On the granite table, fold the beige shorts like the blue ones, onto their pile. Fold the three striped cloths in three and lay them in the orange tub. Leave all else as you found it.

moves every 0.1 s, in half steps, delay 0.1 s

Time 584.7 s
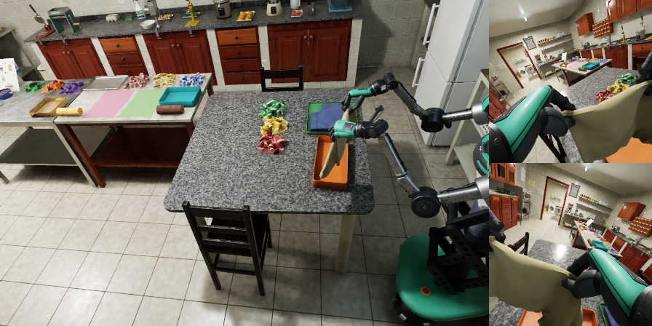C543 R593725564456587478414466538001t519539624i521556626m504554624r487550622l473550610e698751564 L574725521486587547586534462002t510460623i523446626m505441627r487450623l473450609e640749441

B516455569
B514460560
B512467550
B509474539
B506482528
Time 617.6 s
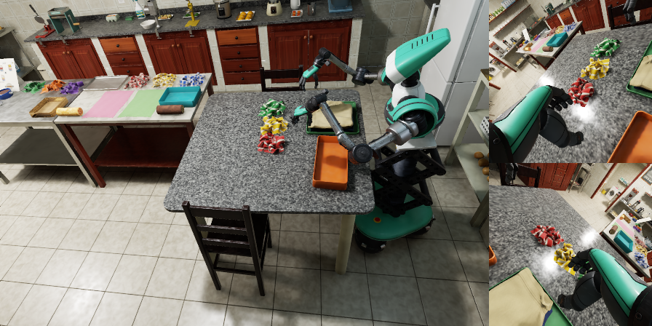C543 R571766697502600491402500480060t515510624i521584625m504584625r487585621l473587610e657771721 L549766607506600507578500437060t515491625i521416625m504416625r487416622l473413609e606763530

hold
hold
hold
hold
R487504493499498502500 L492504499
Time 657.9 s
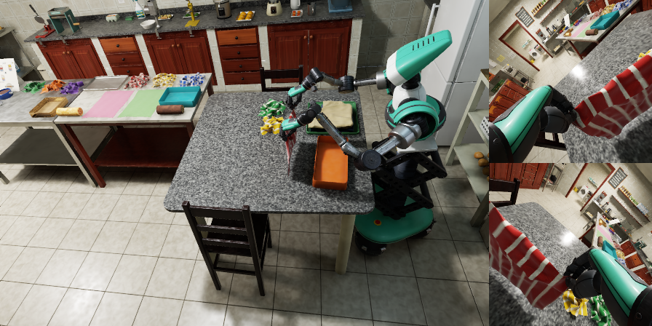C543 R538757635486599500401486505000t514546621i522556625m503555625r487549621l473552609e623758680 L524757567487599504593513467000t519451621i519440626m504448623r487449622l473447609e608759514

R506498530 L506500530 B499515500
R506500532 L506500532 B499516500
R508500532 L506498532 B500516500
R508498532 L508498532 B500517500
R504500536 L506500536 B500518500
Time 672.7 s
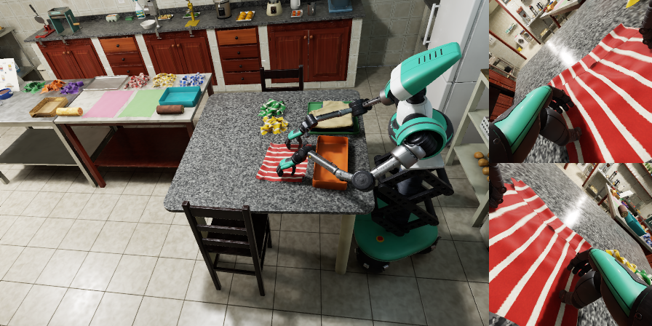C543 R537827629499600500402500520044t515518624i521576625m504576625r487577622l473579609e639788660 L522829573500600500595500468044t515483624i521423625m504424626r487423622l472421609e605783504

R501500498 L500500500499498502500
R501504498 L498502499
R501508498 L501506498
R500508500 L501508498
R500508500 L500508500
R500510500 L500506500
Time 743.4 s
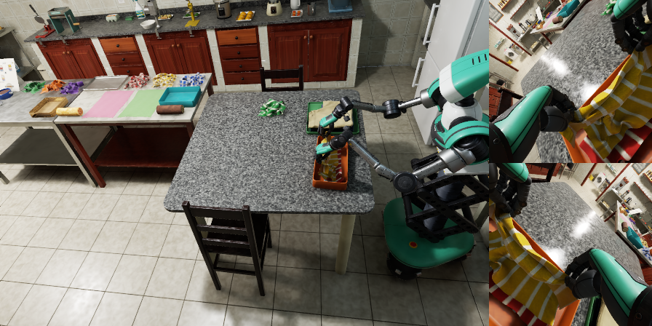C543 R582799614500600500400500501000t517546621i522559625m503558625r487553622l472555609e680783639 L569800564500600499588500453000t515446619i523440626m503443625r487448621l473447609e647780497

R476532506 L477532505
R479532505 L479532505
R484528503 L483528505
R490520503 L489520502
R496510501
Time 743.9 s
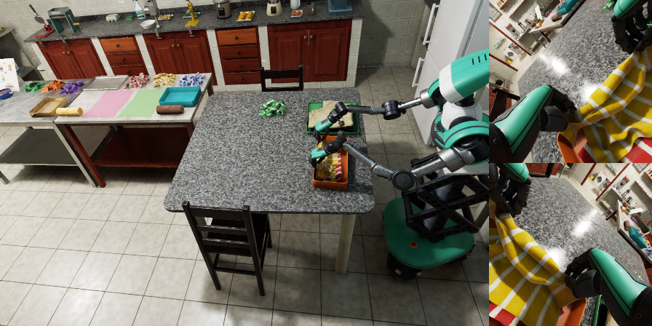C543 R576806616500600500400500501000t517546621i522559625m503558625r487553622l472555609e679782637 L564808565500600499588500453000t515446619i523440626m503443625r487448621l473447609e647780500

L500502500
hold
hold
hold
R504488499 L504490499500498500500
R511476500500504500500 L511478498500496500500
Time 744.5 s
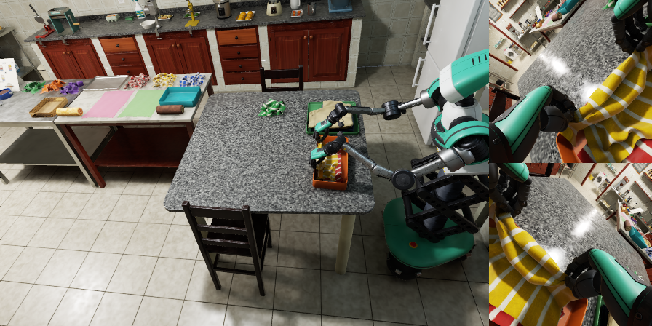C543 R576807616500600500400500501000t517546621i522559625m503558625r487553622l472555609e679782637 L563809565500600500588500453000t515446619i523440626m503443625r487448621l473447609e647781501

R520460499500506500500 L519462494500492500500
R527452497500508500500 L526452492501490498500
R532448494500508500500 L529448491501490498500e498494482
R532450492500510500500e504494514 L531450490500490500500e498494482
R534452493500508500500 L534452489500492500500e500496483
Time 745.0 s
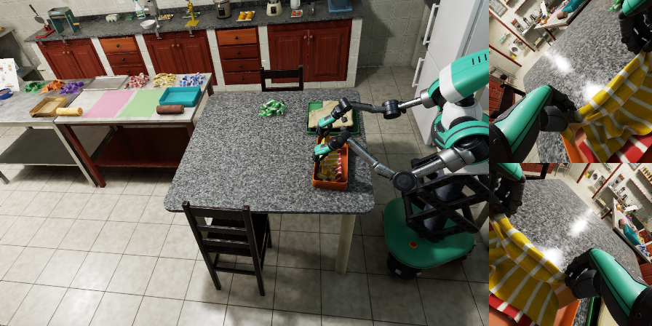C543 R581798615499600500400499506000t517546621i522559625m503558625r487553622l472555609e680782639 L568800564500600500591500459000t516446619i523440626m503443625r487448621l473447609e647780498

R536452494500508500500 L536454489501492498500
R537456492499508497500 L538456490501492498500
R537456492499508497500 L538454490500492500500
R536452494501508498500 L536454489500492500500
R534450493500506500500 L534452489500494500500
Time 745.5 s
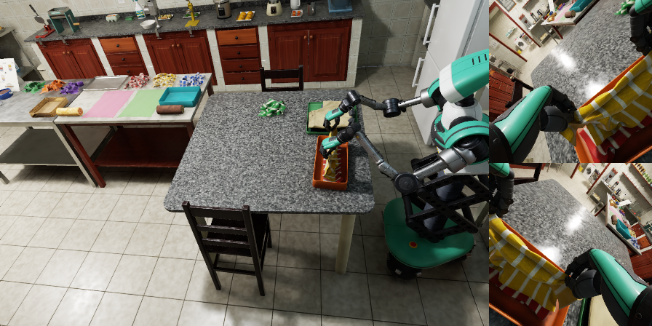C543 R590786613500600500401500514000t517546621i522559625m503558625r487553622l472555609e680781641 L577788561500600500594500466000t516446619i523440626m503443625r487448621l473447609e647779495

R532450494500504500500 L531450492500496500500
R530450494501502503500 L530448494499498502500
R527448495 L528446493501500503500
R525446494501500503500 L526446492501500503500
R524444494501500504500 L524446494501500503500i497524489
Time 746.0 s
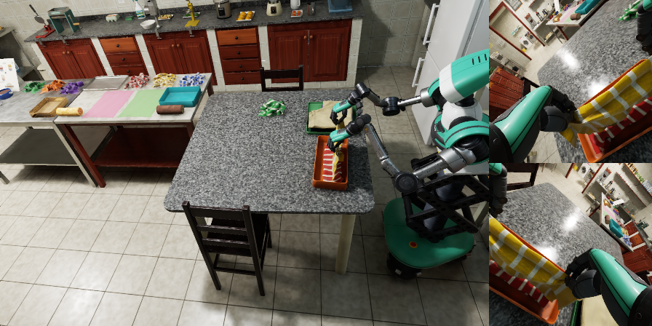C543 R598773611498600500402498517000t517546621i522559625m503558625r487553622l472555609e679779642 L585775559498600501595502469000t516446619i523440626m503443625r487448621l473447609e646777494

R522446493501500504500 L523446495501500504500
R518456496 L518454496
R511468498 L512468496
R507482498500500500500 L507482498500500500500
L502494501
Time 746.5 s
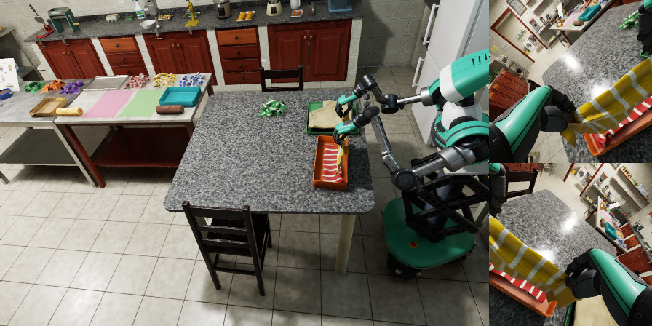C543 R603761610495600501402495517000t517546621i522559625m503558625r487553622l472555609e677775642 L590763558496600502595505469000t515446619i522440626m503443625r487448621l473447609e644773494

hold
R500500500
hold
B502500500
B507500500
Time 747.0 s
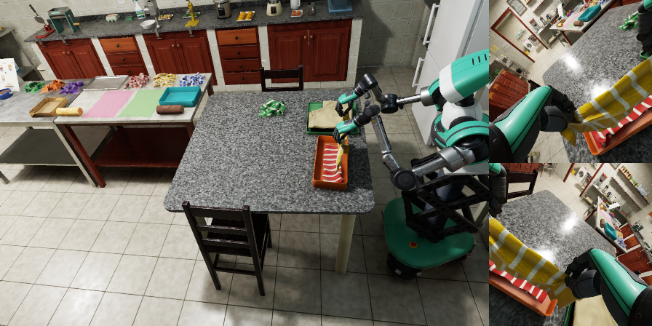C543 R603760610495600500402495517000t517546621i522559625m503558625r487553622l472555609e676774642 L590762558496600502595505469000t515446619i522440626m503443625r487448621l473447609e643773494

B514500501
B519500501
R493504502500500500500 B524500501
B529499501
B533499501
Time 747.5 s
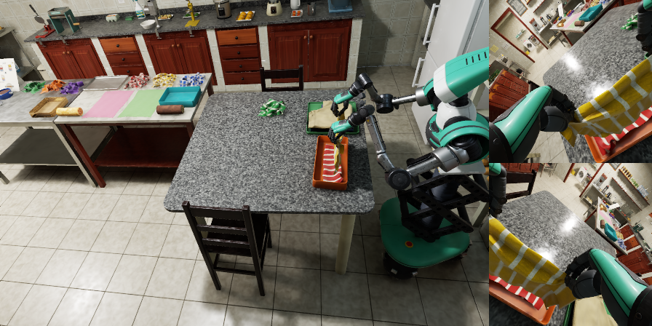C543 R596761611495600501402495517000t517546621i522559625m503558625r487553622l472555609e669774643 L583762559496600502595505469000t515446619i522440626m503443625r487448621l473447609e636773496

B535499501
B537500502
B538500502
B539500502
B538499501
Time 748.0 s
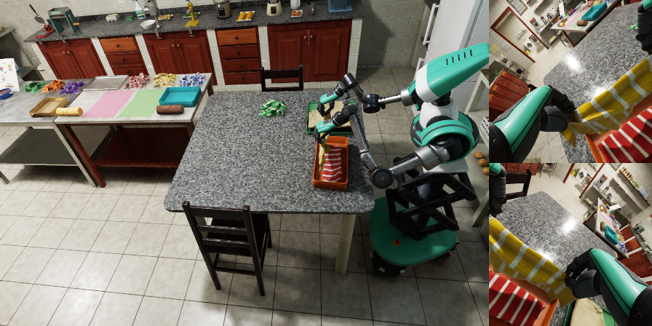C543 R578761615495600500402495516000t517546621i522559625m503558625r487553622l472555609e651774647 L565762563496600502595505470000t515446619i522440626m503443625r487448621l473447609e619773500

R502498501 B537499501
B534500501
B531500501
B527500501
B522500501
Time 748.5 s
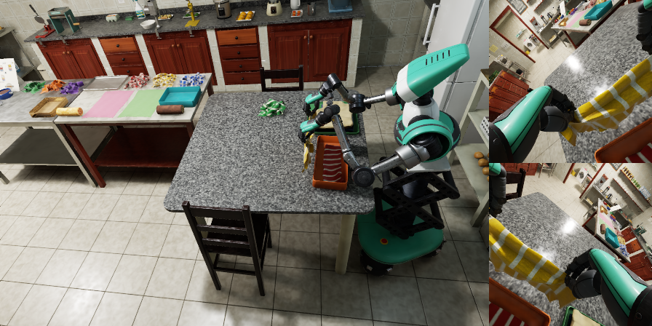C543 R560761619495600500401495516000t517546621i522559625m503558625r487553622l472555609e632774651 L547763567496600501595505470000t515446619i522440626m503443625r487448621l473447609e601773504

B517500501
B511499501
hold
hold
hold
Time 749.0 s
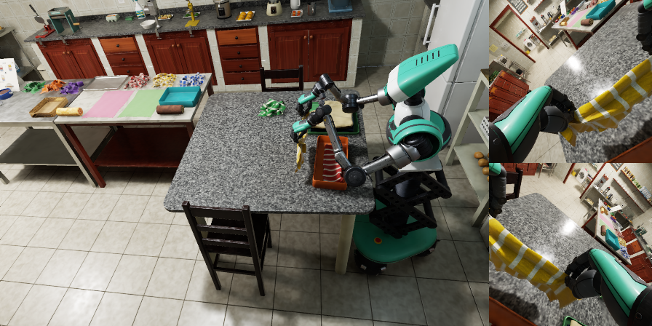C543 R552761620495600500401495516000t517546621i522559625m503558625r487553622l472555609e625774653 L539763568496600502595504471000t515446619i522440626m503443625r487448621l473447609e594773505

hold
hold
hold
hold
hold
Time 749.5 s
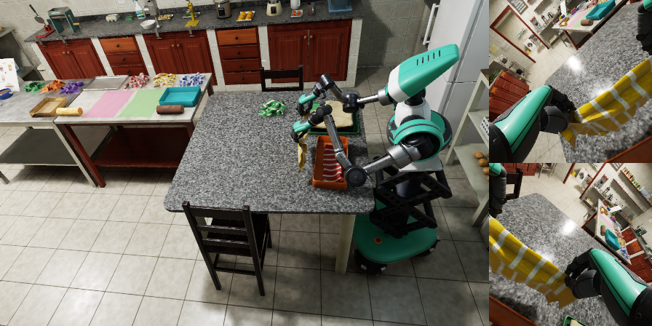C543 R552761620495600500401495516000t517546621i522559625m503558625r487553622l472555609e625774653 L540762568496600502595505471000t515446619i522440626m503443625r487448621l473447609e594773505

hold
hold
hold
hold
hold
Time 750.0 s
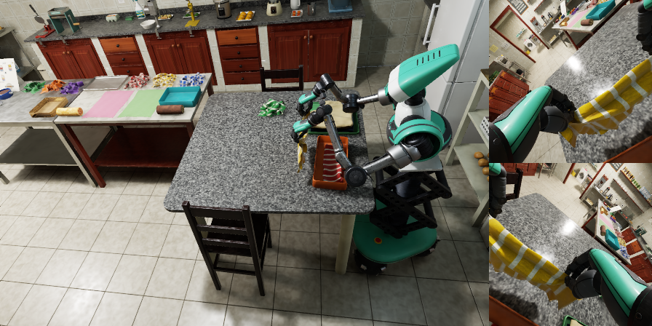C543 R552760620495600500401495516000t517546621i522559625m503558625r487553622l472555609e625774653 L540762568496600502595505471000t515446619i522440626m503443625r487448621l473447609e594773505

hold
hold
hold
hold
hold
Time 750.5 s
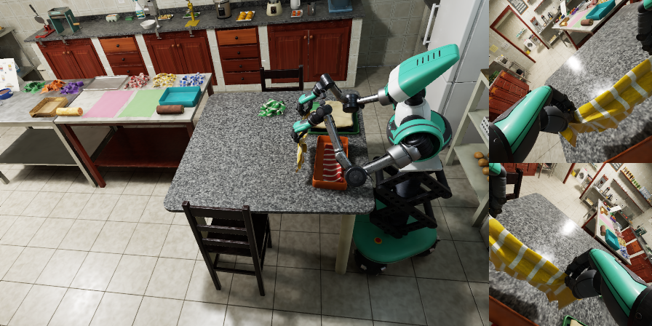C543 R552760620495600500401495516000t517546621i522559625m503558625r487553622l472555609e625774653 L540762568496600502595505471000t515446619i522440626m503443625r487448621l473447609e594773505

hold
hold
hold
hold
hold
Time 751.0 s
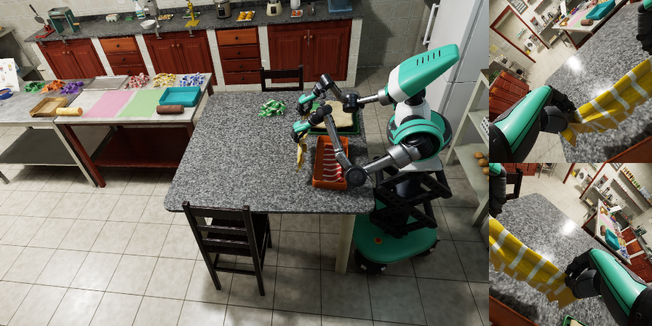C543 R552760620495600500401495516000t517546621i522559625m503558625r487553622l472555609e625774653 L540762568496600502595505471000t515446619i522440626m503443625r487448621l473447609e594773505

hold
hold
hold
hold
hold
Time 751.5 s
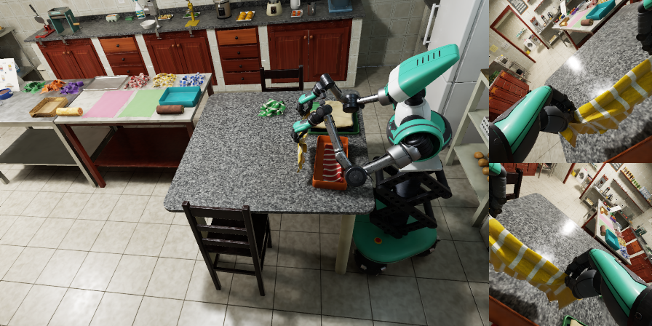C543 R552760620495600500401495516000t517546621i522559625m503558625r487553622l472555609e625774653 L540762568496600502595505471000t515446619i522440626m503443625r487448621l473447609e594773505

hold
hold
hold
hold
hold
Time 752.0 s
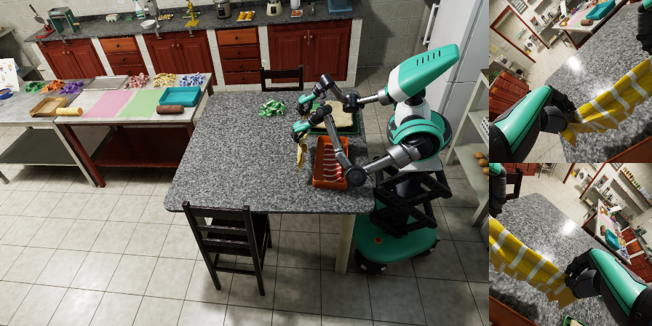C543 R552760620495600500401495516000t517546621i522559625m503558625r487553622l472555609e625774653 L540762568496600502595505471000t515446619i522440626m503443625r487448621l473447609e594773505

hold
hold
R504508499 L506506500
R511516500501500498500 L513516498
R517528500499500496500 L518528498499498497500
R520534499 L522534497499496496500
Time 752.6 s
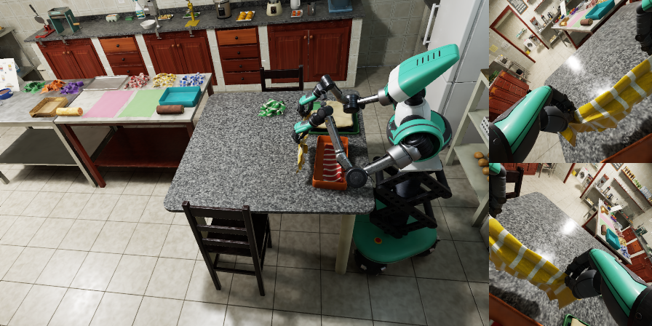C543 R554763620495600501401495516000t517546621i522559625m503558625r487553622l472555609e626776653 L541765568496600502595505471000t515446619i522440626m503443625r487448621l473447609e595774505

R522540499499500496500 L524540498498496495500
R520540499499502496500 L522540497
R518542498499502496500 L520542497499498497500
R518542498499500496500 L518542496499498496500
R518542498 L518542496
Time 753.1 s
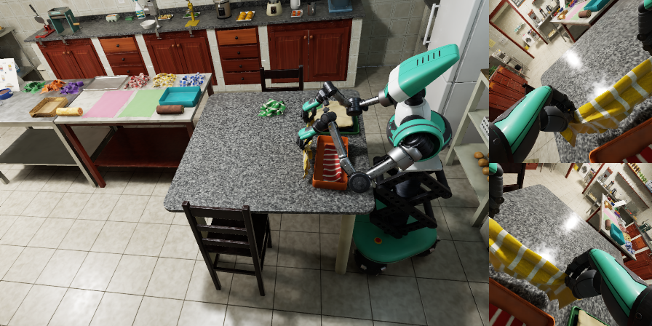C543 R559774619499600500401499516000t517546621i522559625m503558625r487553622l472555609e631782655 L547775567499600500596501473000t515446619i522440626m503443625r487448621l473447609e599780502

R516542497 L516542497
R507544498 L507544498
R496542501 L494542500
R477534505 L477534505
R465524509 L464524506
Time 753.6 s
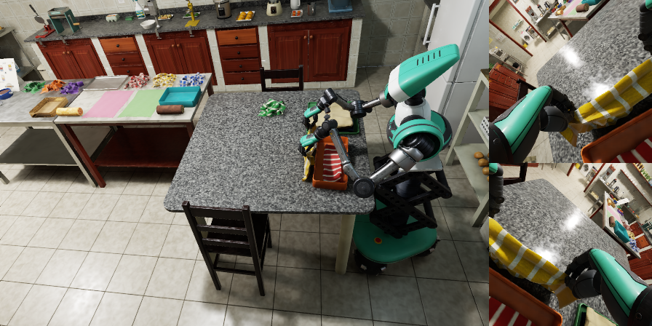C543 R560784619500600500401500516000t517546621i522559625m503558625r487553622l472555609e637788656 L549786567500600500596500473000t515446619i522440626m503443625r487448621l473447609e604786498

R459516509 L458514511
R456512510 L456510510
R457514508 L458512511
R459516509 L459518509
R463524508 L463524508
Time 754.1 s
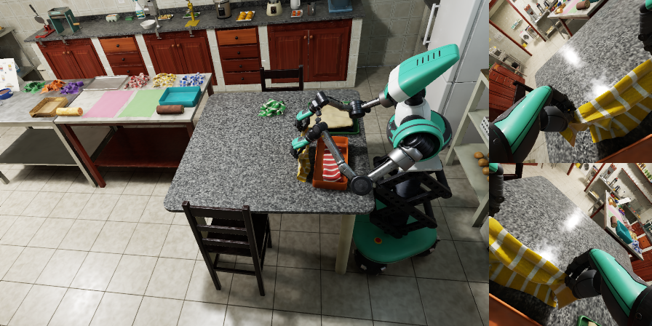C543 R549789622501600500401501516000t517546621i522559625m503558625r487553622l472555609e635787654 L538791569501600500596499473000t515446619i522440626m503443625r487448621l473447609e602785501

R468530508 L466528507
R470534506 L468534506
R470534506 L470534506
R470534506 L472536507
R470534506 L469534508
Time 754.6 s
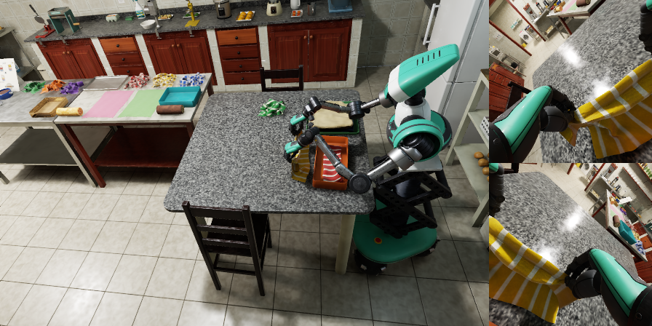C543 R541797624500600500401501516000t517546621i522559625m503558625r487553622l472555609e633787652 L529799571500600500596499473000t515446619i522440626m503443625r487448621l473447609e601785504

R470534506501500503500 L470534506501500503500
R469532508501500504500 L468532506501500504500
R468532508502502507500 L468532506502500507500
R468532506502502507500 L468530508502500507500
R468532506502500507500 L469532508502500507500
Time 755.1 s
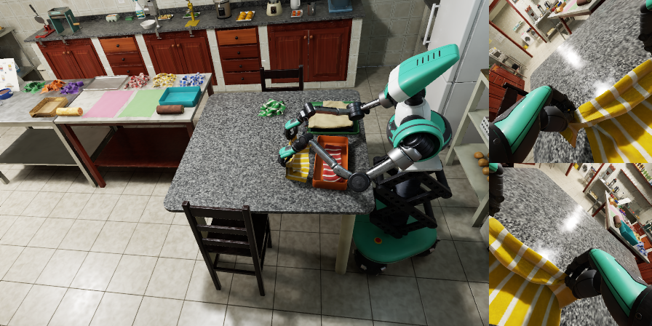C543 R532806625497600501401497516000t517546621i522559625m503558625r487553622l472555609e632787650 L521808573497600501596503473000t515446619i522440626m503443625r487448621l473447609e601786507

R469530508502500507500 L468530508502500507500
R468530508501500509500 L468530508502500507500
R468530508501500509500 L468530508504500508500
R468530508501500509500 L468530508503500510500
R468528508502500511500 L466528507504500512500
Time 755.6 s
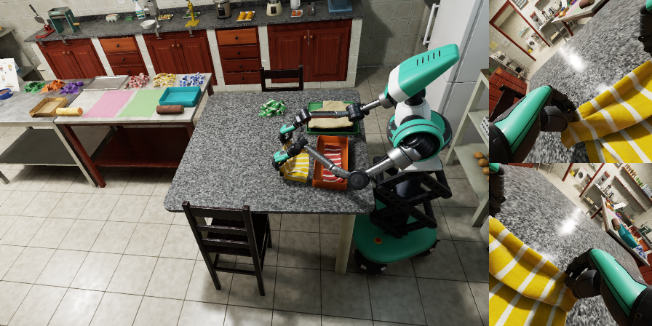C543 R523814627491600502402491516000t517546621i522559625m503558625r487553622l472555609e631787648 L512816575492600502596508473000t515446619i522440626m503443625r487448621l473447609e601786511

R466528507502500518500 L466526507505500517500
R466528507503500522500 L466526507505500521500
R468528508504500525500 L466526507506498525500
R468524508504500525500 L468526508506498525500
R472520507503502520500 L473520505505500521500
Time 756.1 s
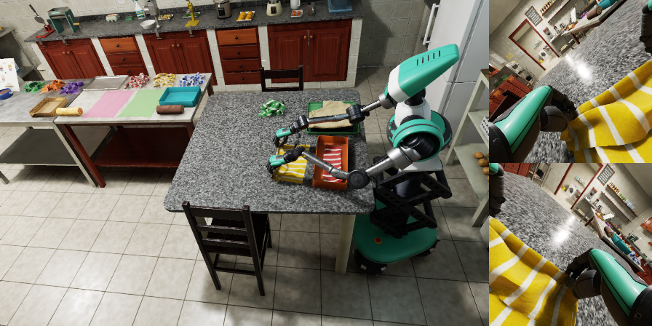C543 R514821630475597504405474515000t517546621i522559625m503558625r487553622l472555609e631789645 L502823577475597506593525475000t515446619i522440626m503443625r487448621l473447609e602787514

R479514505502502518500t503527484 L480514503505500517500t504479486
R489508502502500518500t502519491i498484494m501492497r500501500l500501500 L489508500507500517500t503487492i498519492m501508496r500499500l500498500
R496502501503500520500t499502499i498494498m501498499r500505500l500505500 L497502501506500519500t501504501i499510497m501503499r500496500l500495500
R498498499503500516500t498489503i499500500m501501500r500507500l500506500 L497498501504500514500t500519505i499501499m501497500r500492500l500492500
R497498501t498487503i499501500m500502500l500506500 L496498501t500519505i499502499m501498500r500494500l500494500
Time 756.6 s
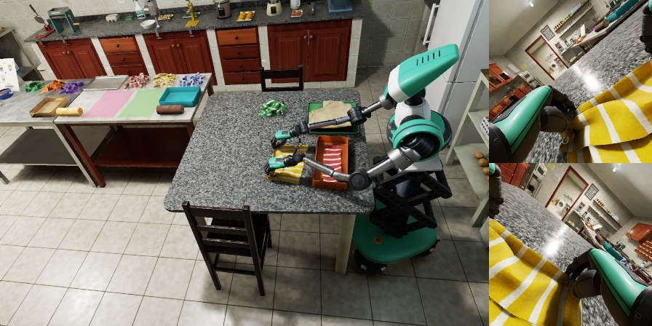C543 R509824630459591507410459515000t516545621i521559625m504558625r487556622l473558609e633792644 L498825578460591511588541476000t515447619i523440626m503444625r487446621l473444609e605791514

R495498502t498483503i500505500m500505500r500506500l500506500 L493498502t499526506i498498499m501493500r500492500l500492500
R493500502t500492501i500503500m500503500r500503500l500503500 L493498502t499511502i499499500m500497500r500497500l500497500
R489500500t500494500i500505500m500505500r500506500l500506500 L490498503t500508500i500494500m500493500r500493500l500493500
R487498502t500499500i500502500m500502500r500503500l500503500 L488498504t500500499i500498500m500498500r500498500l500498500
R484496503t500496500i500506500m500506500r500506500l500506500 L485498505t500504500i500493500m500494500r500493500l500494500
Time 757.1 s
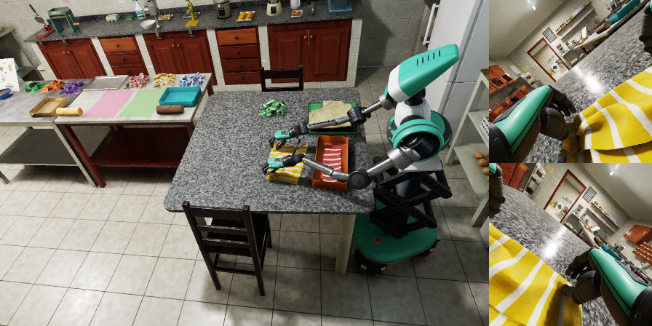C543 R507824631458590507411457515019t515529624i521563625m504564625r487564622l473566609e633791643 L496825578459591511588542476019t515471624i521438625m504437625r487436621l473434609e604790515

R484496503t500498500i500503500m500503500r500502500l500502500 L483496505t500501500i500497500m500498500r500498500l500498500
R484496503t500494500i500506500m500506500r500506500l500506500 L484496503t500506500i500493500m500493500r500493500l500493500
R484496503t500498500i500502500m500502500r500502500l500502500 L484496503t500502500i500498500m500498500r500498500l500498500
R483496505t500494500i500506500m500506500r500506500l500507500 L484496503t500507500i500493500m500494500r500494500l500493500
R483494505t500498500i500502500m500502500r500502500l500502500 L483496505t500502500i500498500m500498500r500498500l500498500
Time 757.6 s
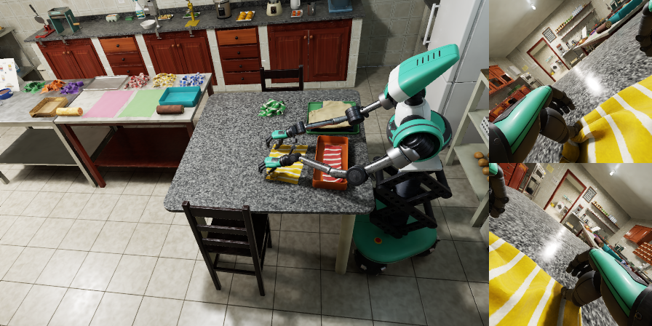C543 R503823632458590507411457515030t515524624i521569625m504570625r487570622l473572609e629788641 L491825579460591511587542476030t515475624i521431625m504430625r487430621l473428609e602787519

R484496503t500493500i500507500m500507500r500507499l500507500 L483496505t500507500i500493500m500493500r500493500l500493500
R485496501 L485496505
R486498504m500504500r500504500 L487496502
R488498504 L489498502
R490498503 L490498503
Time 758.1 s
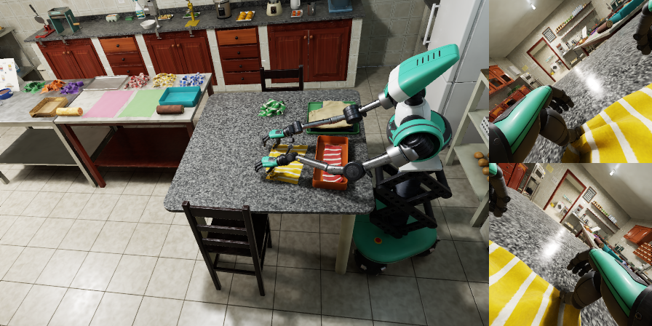C543 R499822633458590507411457515044t514517624i521577625m504577625r487577622l473579609e625784638 L487824580460591511588542476044t515482624i521424625m504423625r487423622l473421609e599783523

R491498501 L490498503
R494498500 L494500500
hold
hold
hold
R502484501 L502484501
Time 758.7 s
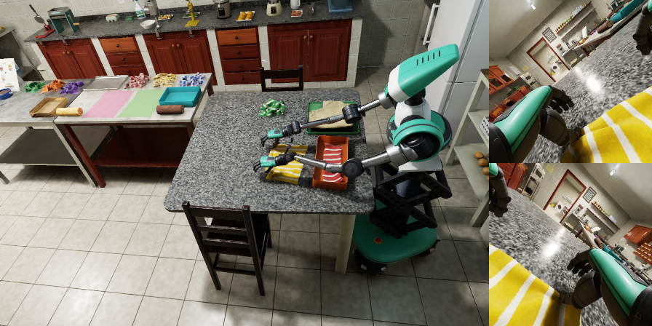C543 R497822633458590507411457515045t514517624i521577625m504577625r487577622l473579609e623781637 L486824581459591511587542476044t515483624i521423625m504423625r487423622l473421609e598780525

R502464501 L503464499
R504442499501498498500e502492524 L505442498e493494472
R511430500500498494500t501499500i500501500m500501500r500501500 L510430495499502496500t500501500i500499500m500499500r500499500l499499500e490488469
R520428499499494485500 L522426493494508487500
R533436497498488476500m500501500l500501500 L532432488491512478500t500502500i500499500
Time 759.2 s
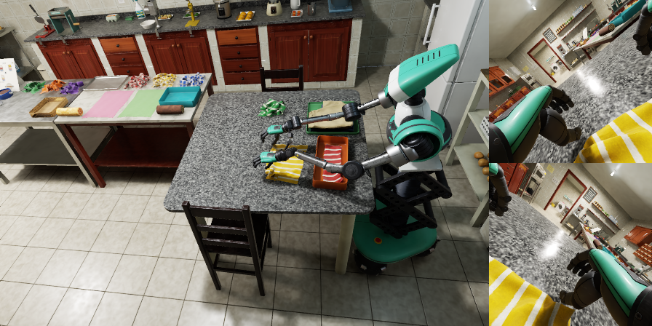C543 R498812633459591507410459514045t515517624i521577625m504577625r487577622l473580609e623780641 L487814580460591511588541476045t515483624i521423625m504423625r487423622l473421609e597779521

R547446498497486473500t500499500 L544440484490514475500
R558452497499486474500t500499500i500501500m500501500r500501500l500501500 L554448479492514476500i500499500m500499500r500499500l500499500
R568462501498488476500 L564458476491512478500
R572466500498490476500t500499500l500501500 L567466473493510478500i500499500
R575476499499490478500 L570474472492510480500
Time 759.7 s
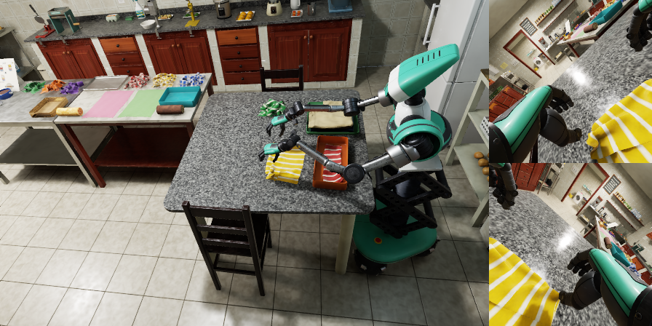C543 R511799632479598502402479505048t515516624i521578625m504578625r487579622l473580609e625778649 L499800576479598507591522464048t514484624i521422625m504422625r487421621l472419609e595777512

R577480500499490480500t500499500i500501500m500501500r500501500 L570480470492508480500t500501500i500499500m500499500r500499500l500499500
R578488500499492480500 L571486468493508483500
R576490502498494482500e526508535 L570490470493508483500
R564496499499494485500 L558496474495506485500e508502465
R547498500500496489500 L543498481495504490500
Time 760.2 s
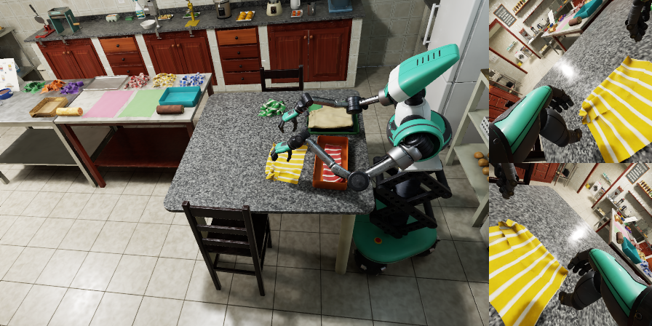C543 R532795632495600501400495497049t515515624i521579625m504579625r487580622l473581609e632781658 L518795568494600502590506456049t514485624i521421625m504421625r487420621l472418609e598779501

R525500501498498493500 L522500491498502493500
L508500496
hold
L500500500
hold
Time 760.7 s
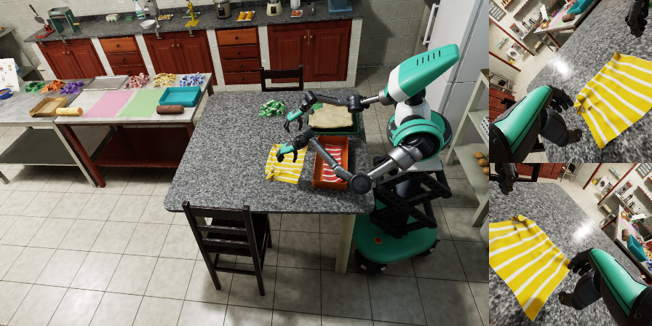C543 R538794632500600500400500495050t515515624i521579625m504579625r487580622l473581609e634782660 L524795566500600500589500454050t514485624i521421625m504421625r487420621l472418609e599779498

hold
R501504498500502500500 L499506502
R501512496500504500500m500499500 L499512504500498500500m500501500
R500520494500508500500 L499522508500496500500
R501526492500510500500t500501500r500499500 L499528510500494500500t501499500i500501500r500501500l500501500
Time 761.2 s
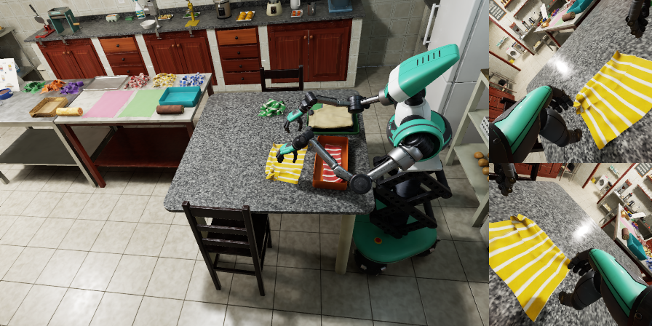C543 R538796631500600500400500497049t515515624i521579625m504579625r487580622l473581609e634782660 L524796566500600500589500455049t514485624i521421625m504421625r487420621l472418609e599779498

R501528492500510500500i500499500 L499532510500494500500
R501528492502510501500i500500501l500499500 L497530508500494500500
R501528492502512501500i500499500 L499530508500494500500
R501530492500512500500 L499530508499494502500r500501500l500501500
R500530494500510500500m500499500 L499530510i500501500m500501500
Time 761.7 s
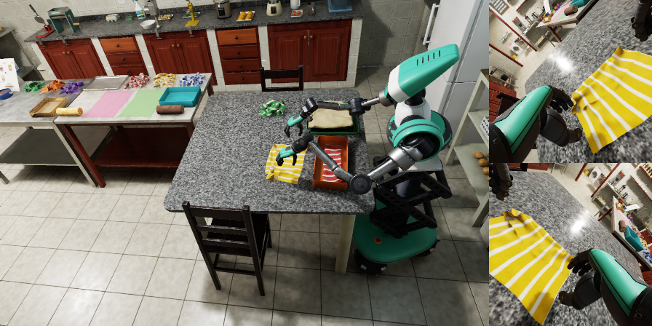C543 R538803630500600500400500506048t515515624i521579626m504578625r487579622l473581609e635785658 L523803568500600500591500459048t515485624i521422625m504421625r487421621l472419609e600782500

R499528496500510500500r500499500l500499500 L497530509500496500500m501500500
R500530494500510500500t500505500i500497500m500499500 L497530508500494500500t500495500i500503500m500501500
R500530494500512500500t500501500i500499500m500499500 L495530507500494500500t500499500i500501500m500501500r500501500l500501500
R500528494500512500500t500505500i500498500m500498500 L498532506500494500500t500496500i500503500m500502500
R499528496500510500500t499500500m500499500r500499500l500499500 L497532508500494500500t500501500i500499500m500501500
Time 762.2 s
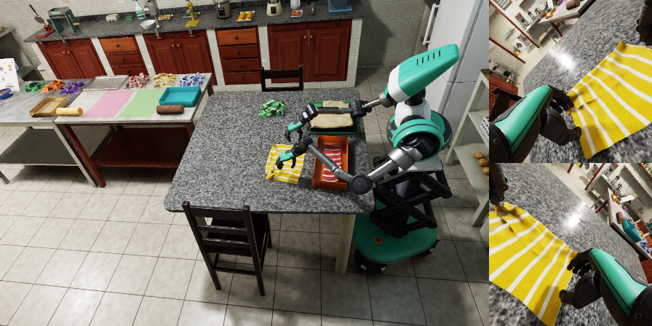C543 R538811628500600500401500517044t515518624i521576625m504577625r487578622l473580609e637788656 L522812571500600500593500464044t515482624i521424625m504423625r487422622l472420609e602785502

R499530496502510501500t500499500 L497532508500494500500i500499500
R499530496502510501500 L496530505500494500500i500499500
R499530496499508502500 L496530505
R499530496i500501500 L496530505
R499532496500502500500 L498532506
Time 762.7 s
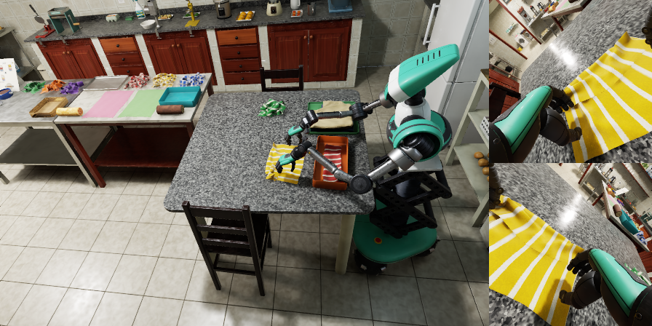C543 R538819627500600500403500525044t515517624i521576625m504576625r487577622l473579609e638791653 L521821572500600500595500468044t515483624i521423625m504423625r487423622l472421609e603787505

R497530497502502501500 L499532504
R494530498 L497530503
R492526499500502500500 L490526503
R487518502 L481520506
R480508503 L474510508
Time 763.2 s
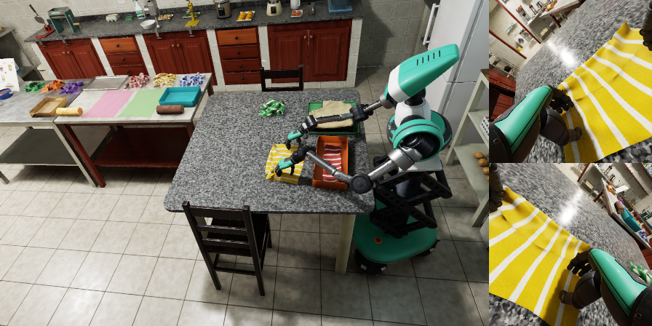C543 R536827626500600500404500526044t515517624i521577625m504576625r487577622l473579609e638793651 L520829573500600500595500468044t515483624i521423625m504423625r487423622l472421609e604789506

R477502505 L469500508
R476498506 L470498506
R480498503 L475498506
R484498503 L483500505
L491498501
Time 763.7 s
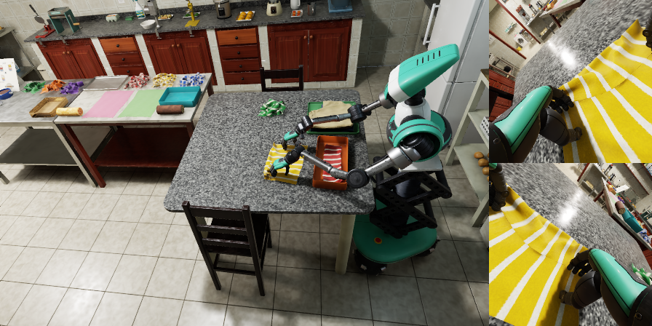C543 R530827627500600500403500526044t515517624i521577625m504576625r487577622l473579609e635791649 L513829575500600500595500468044t515483624i521424625m504423625r487423622l472421609e601785512

hold
hold
hold
hold
R500504500499500502500 L502504501501498498500
R502508501 L502506501
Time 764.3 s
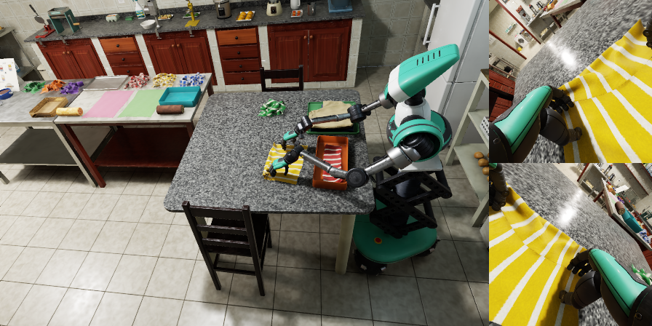C543 R530827628500600500404500526044t515517624i521577625m504576625r487577622l473579609e634790648 L512829575500600500595500468044t515483624i521424625m504423625r487423622l472421609e600785513

R502510501 L502508501
R500508500 L500506500
R500512500 L500506500
L500508500
hold
